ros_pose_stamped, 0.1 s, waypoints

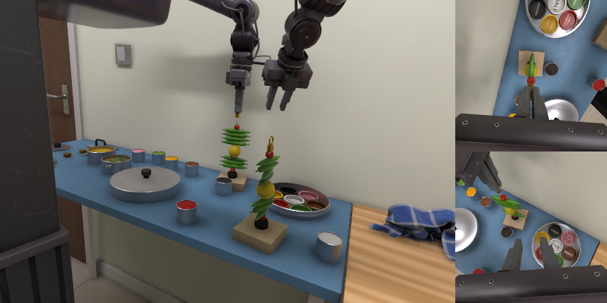R 452 -184 1120, 37 37 -85, 70 -71 0, 29. L 505 -28 1087, 0 0 -100, -92 -38 0, 3. Base. Camera -233 -510 1188, 79 55 -27, 59 -81 7
right_pose: {position: {x: 0.4524, y: -0.1837, z: 1.1200}, orientation: {x: -0.890, y: -0.365, z: -0.253, w: 0.105}}
right_gripper: {position: 0.0289}
left_pose: {position: {x: 0.5049, y: -0.0276, z: 1.0870}, orientation: {x: -0.831, y: 0.556, z: 0.000, w: 0.000}}
left_gripper: {position: 0.0031}
base: {forward: 0.0000, left: 0.0000, turn_left: 0.000}

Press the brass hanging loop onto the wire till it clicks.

right_pose: {position: {x: 0.4524, y: -0.1836, z: 1.1201}, orientation: {x: -0.890, y: -0.365, z: -0.252, w: 0.105}}
left_pose: {position: {x: 0.5045, y: -0.0280, z: 1.0822}, orientation: {x: -0.827, y: 0.562, z: 0.000, w: 0.002}}
left_gripper: {position: 0.0000}
base: {forward: -0.0003, left: -0.0001, turn_left: 0.000}
